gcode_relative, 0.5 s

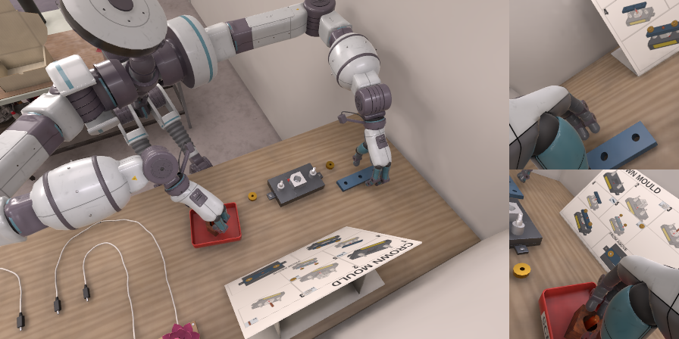R 614 -73 65, 0 0 -100, 95 30 0, 31, tips 22 30 153, 33 82 155, 9 81 154. L 777 441 47, -1 0 -100, -98 21 1, 62, tips 22 -17 153, 34 -99 155, 9 -99 155. Base. Camera 945 -183 854, -42 34 -84, 61 79 2

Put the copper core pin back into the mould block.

T1 G91 G1 X0.0 Y0.0 Z0.0 A0.0 B0.0 C0.0 S13.2
T1 M100 (thumb) -0.6 6.7 0.1
T1 M100 (index) 0.0 -8.8 0.1
T1 M100 (middle) 0.0 -7.9 0.1
T2 G91 G1 X0.0 Y0.0 Z0.0 A0.0 B0.0 C0.0 S61.9
